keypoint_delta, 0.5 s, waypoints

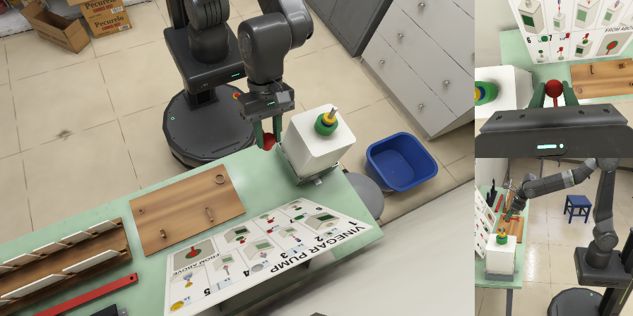R 92 545 308, 16 90 -41, -92 -1 -38, 33. Camera 1546, 3 90 43, 100 -4 0

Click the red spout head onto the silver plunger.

R599431540491500496509501504
